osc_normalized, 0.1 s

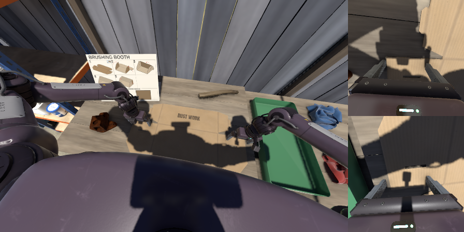R 403 -318 16, 0 6 -100, -1 100 6, 110. L 402 284 16, 0 -7 -100, 0 -100 7, 109. Base. Camera 120 12 681, 49 10 -87, 19 -98 0

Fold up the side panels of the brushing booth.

[0.001, 0.015, 0.001, 0.000, 0.000, 0.000, -1.00, -0.005, -0.007, 0.000, 0.000, 0.000, 0.000, -1.00, 0.000, 0.000, 0.000]
